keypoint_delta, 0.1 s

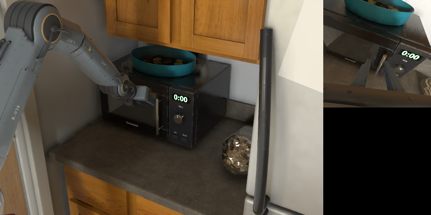R -58 701 1413, 35 60 72, 92 -11 -37, 39. Camera 1797, 0 46 89, 100 0 0

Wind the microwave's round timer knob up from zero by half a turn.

R519538473504476520529463506
